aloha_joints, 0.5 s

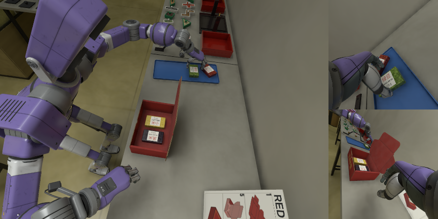R joints 42 58 30 129 101 -86 -15, 403 -265 950, 17 22 -96, 60 75 27, 25, tips 15 27 125, 21 67 125, 4 67 125, -13 67 121. L joints 96 71 -55 89 58 -63 25, 601 462 838, 2 13 -99, -99 -15 -3, 73, tips 15 -3 124, 21 -91 125, 4 -91 125, -13 -91 122. Torso joints 280. Base. Camera 515 -350 1528, -5 55 -83, 98 18 6
[1.678, 1.237, -0.963, 1.548, 1.020, -1.106, 0.434, 0.76, 0.015, -0.003, 0.124, 0.021, -0.091, 0.125, 0.004, -0.091, 0.125, -0.013, -0.091, 0.122, 0.725, 1.020, 0.529, 2.254, 1.767, -1.508, -0.256, 0.26, 0.015, 0.027, 0.125, 0.021, 0.067, 0.125, 0.004, 0.067, 0.125, -0.013, 0.067, 0.121, 0.280, 0.000, 0.000, 0.000]

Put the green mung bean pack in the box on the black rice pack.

[1.617, 1.229, -0.976, 1.542, 0.983, -1.038, 0.468, 0.75, 0.015, -0.004, 0.124, 0.021, -0.089, 0.125, 0.004, -0.089, 0.125, -0.013, -0.090, 0.122, 0.725, 1.020, 0.529, 2.254, 1.767, -1.508, -0.256, 0.26, 0.015, 0.026, 0.125, 0.021, 0.067, 0.125, 0.004, 0.067, 0.125, -0.013, 0.067, 0.121, 0.280, 0.000, 0.000, 0.000]
